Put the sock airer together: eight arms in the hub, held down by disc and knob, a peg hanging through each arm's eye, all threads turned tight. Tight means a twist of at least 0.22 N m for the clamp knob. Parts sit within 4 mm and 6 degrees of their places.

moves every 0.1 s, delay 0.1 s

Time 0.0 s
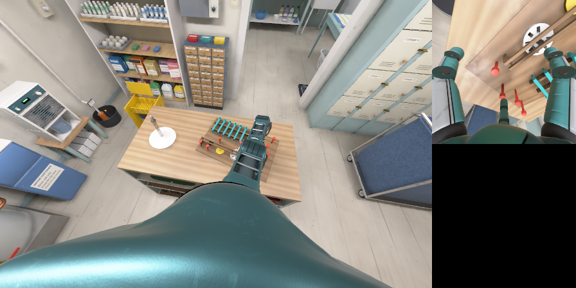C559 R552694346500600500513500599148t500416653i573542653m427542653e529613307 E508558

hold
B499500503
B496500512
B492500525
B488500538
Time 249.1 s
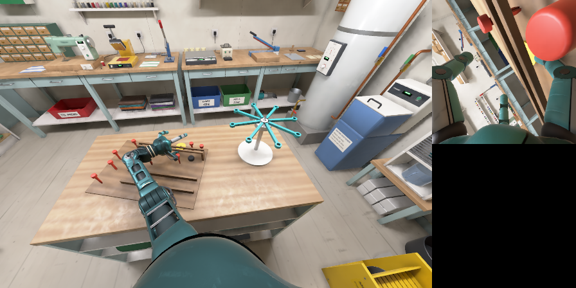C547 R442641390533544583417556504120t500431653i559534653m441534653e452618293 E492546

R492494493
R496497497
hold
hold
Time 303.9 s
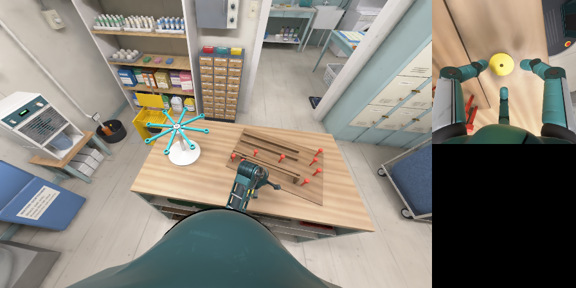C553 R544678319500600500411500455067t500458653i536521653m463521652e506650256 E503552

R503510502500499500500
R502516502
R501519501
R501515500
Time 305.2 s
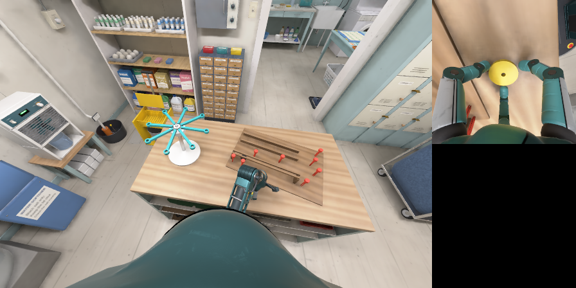C553 R545686320500600500411500454059t500463653i533519652m466519652e505650254 E503552

Rt500505500i496497500m504498500
Rt500505500i496498500m504498500
Rt500500499i499499500m499500500
Rt500510497i487492496m513493496
Rt500521492i474485488m526485489
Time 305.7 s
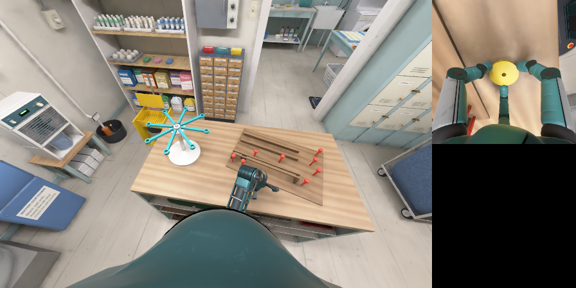C553 R545686320500600500411500454051t500467652i530517653m469518652e505650254 E503552

Rt500529487i466480480m535480481
Ri467481481
R500503500499500500500t500523490i473484485m527484485
Rm527484485
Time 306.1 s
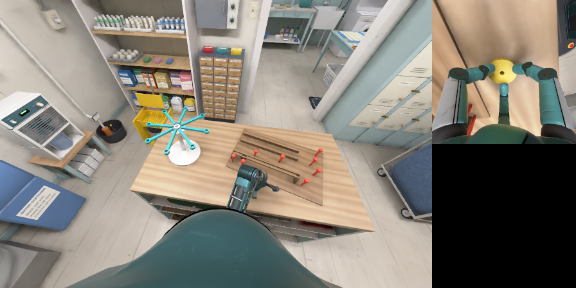C553 R545686320500600501411500454038t500473651i523513650m475514651e505650255 E503552

Rt500523489i473485484m528484484
R500503500
R500501500t500525488i471484483m530483483
R500497500
R500489500
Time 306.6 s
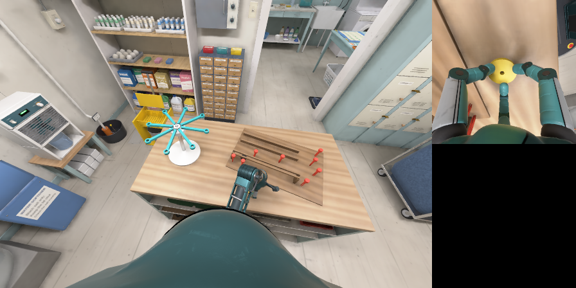C553 R545685320500600500411500454038t500472651i523513651m475514651e505650254 E503552

R499480501
R493474506
R486471513500498500500
R477469521500496500500
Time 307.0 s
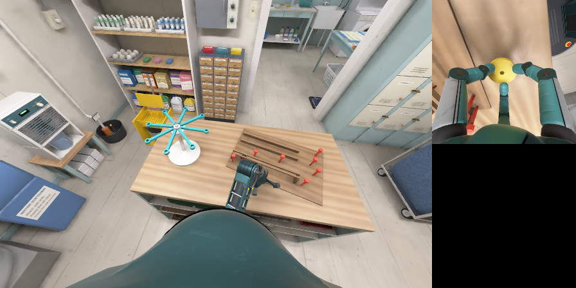C553 R542675322500600500412500453039t500472651i523513651m475514651e506649260 E503552

R469468527500494500500
R465469529500492500500
R464469528500491500500
R463469526502491500500
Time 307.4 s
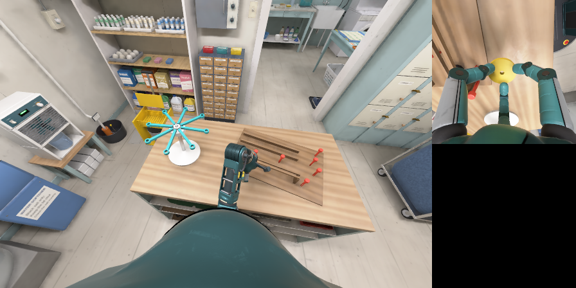C553 R528661334501600501417501444039t500472651i523513651m475514651e505645273 E503552

R462469525505491500500
R461469524507490499500
R461470524508490499500
R461471523507490500500
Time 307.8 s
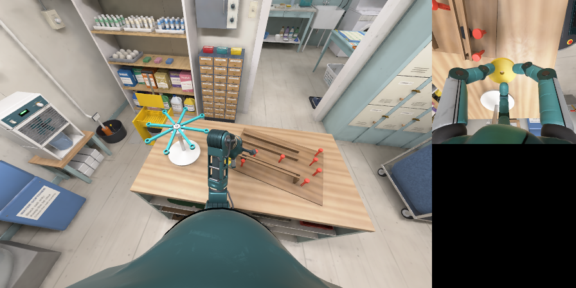C553 R511648345502599510426508433039t500472651i523513651m475514651e498641283 E503552

R460470522507489501500
R460470521506489501500
R459471521505489500500
R458472520503490500500
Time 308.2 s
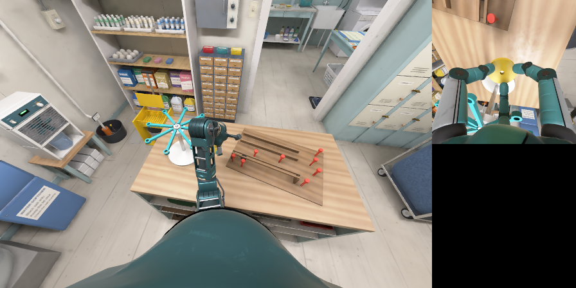C553 R494636354500598519438514423039t500472651i523513651m475514651e490635292 E503552

R457472519502490501500
R456472519502490501500
R456474518501490501500
R454475517500491500500
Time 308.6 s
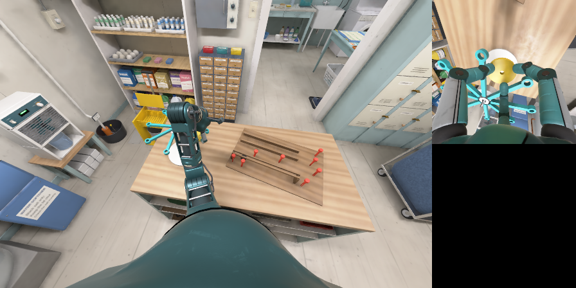C553 R475624362496598520449516415039t500472651i523514651m475514651e480625301 E503552

R453477515498491500500
R453480514494492499500
R454484513490494498500
R460491510489495497500
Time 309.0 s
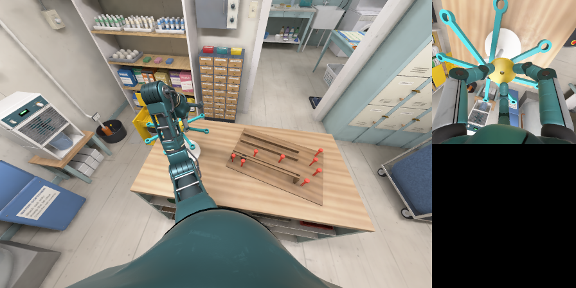C553 R455615368497599511460508409039t500472651i524514651m475514651e468610308 E503552

R467497506490496497500
R478503503494498498500
R488506501497500499500
hold
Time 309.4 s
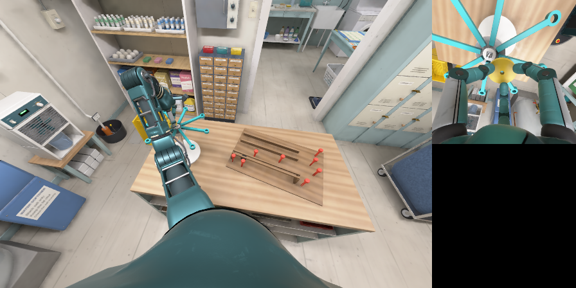C553 R445616369500600500463500407039t500472651i524514651m475514651e462602310 E503552

hold
hold
hold
hold
R503501508
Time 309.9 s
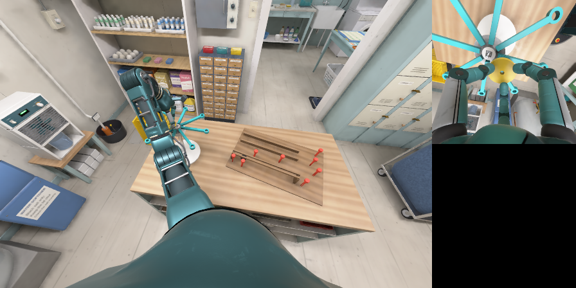C553 R444616369500600500463500407039t500472651i524514651m475514651e462602310 E503552

R507502515
R510504520499500500500
R511506520
R507507514
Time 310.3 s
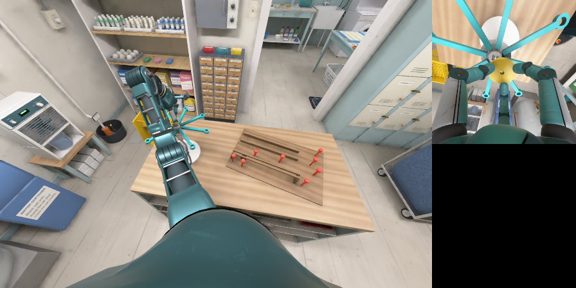C553 R447617375500600499463499407039t500472651i524514651m475514651e464600312 E503552

R503508506
R501509501
R500509500
R500511500
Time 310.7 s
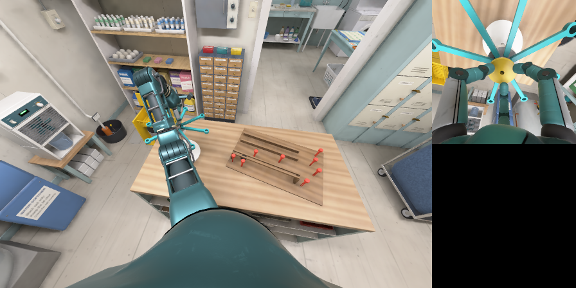C553 R449621379500600499463499407039t500472651i524514651m475514651e466600313 E503552

R500514500
R500512500
R500508500
hold
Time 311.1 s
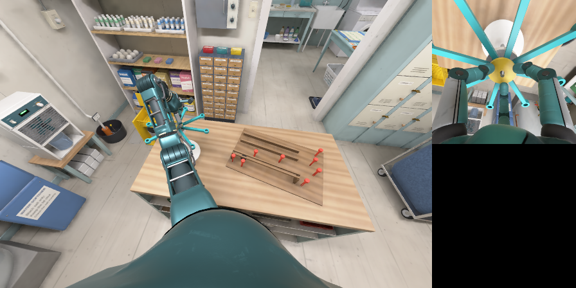C553 R449626378500600499463499407039t500472651i524514651m475514651e466603312 E503552

hold
hold
Rm529483482
Rt500512495i484491492m516491492
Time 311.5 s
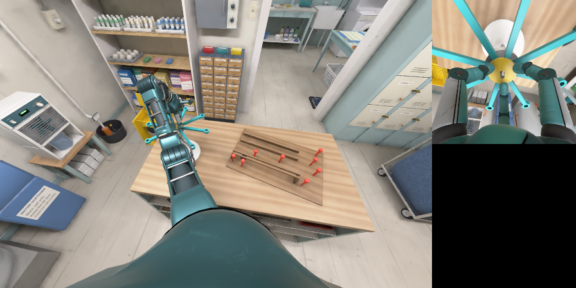C553 R449627379500600499463499407039t500472651i524514651m475514651e466603312 E503552

Rt500483502i512507502m489507502
Rt500463502i533519502m468518502
Rt500460501i538522501m463521501
Rt500471498i527516499m472516499
R500497500t500490498m489506498
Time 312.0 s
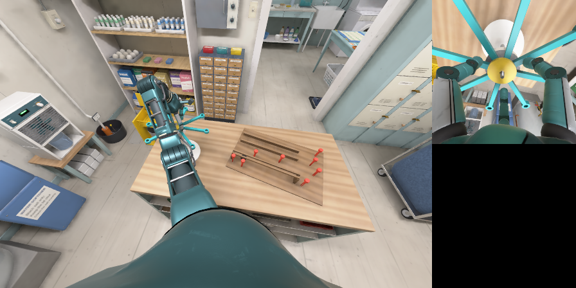C553 R449627378500600499463499407108t500436653i554531654m446531654e467603312 E503552

R500492500t500498500i503501499
R501485501
R506481502t500501500
R523482506498502502500t500501500
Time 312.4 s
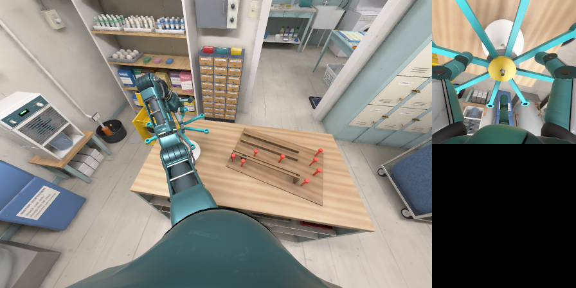C553 R449622379500600499463499407121t500431653i559534652m441534652e467600313 E503552

R543488509495505504500
R560497509492508505500
R566506505490510506500
R568511499489511506500
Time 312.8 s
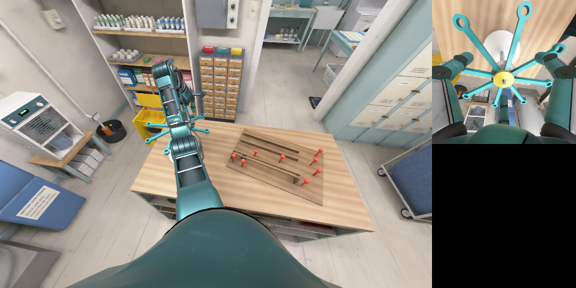C553 R465619382495600493457491410120t500432652i559534652m441534652e476597318 E503552

R567514494488511506500
R565517490488511506500
R565519487488511506500
R563523484488510505500
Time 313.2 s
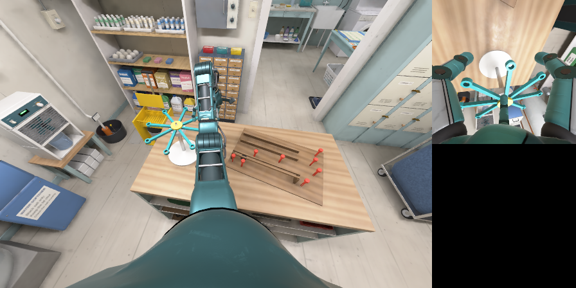C553 R496625379482595476444470423120t500432652i559534652m441534652e500598322 E503552

R561526480489509504500
R557529477492506502500
R553533476495504501500
R546540475
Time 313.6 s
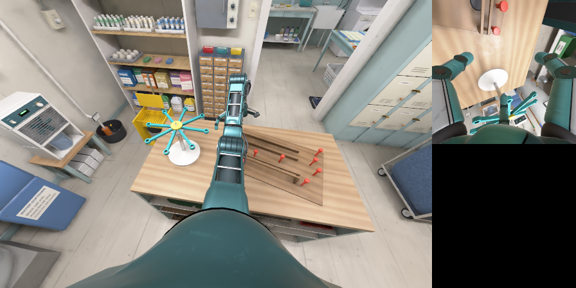C553 R519635371474590466438457434120t500432652i559534652m441534652e512601319 E503552

R538547475
R525549480
R513546487
R504534490
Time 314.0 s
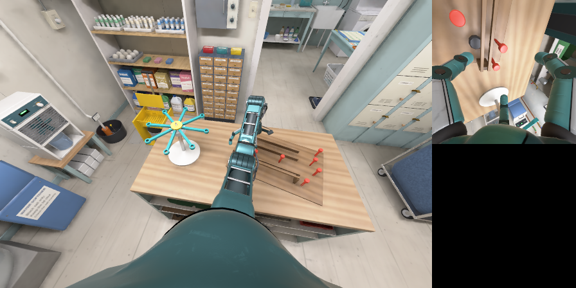C553 R536656360473589464437455436120t500432652i559534652m441534652e521616308 E503552

R499521491
R499511494
R499506496
hold
